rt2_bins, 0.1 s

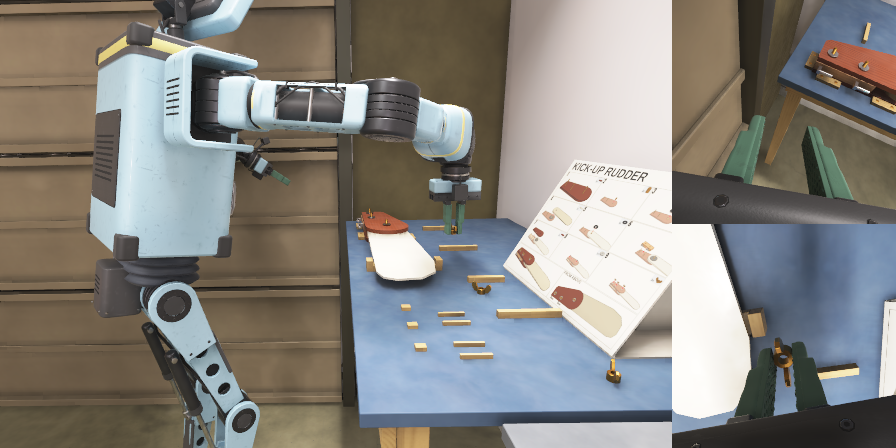R 484 -472 105, 1 0 -100, 81 -59 1, 16. L 451 215 168, 75 -35 -57, -42 -91 0, 35. Base. Camera -352 -1041 348, 62 75 -23, 77 -64 -2

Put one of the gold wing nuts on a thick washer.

0 130 137 128 128 129 144 255 128 128 128 128 128 128 174 128 128 128
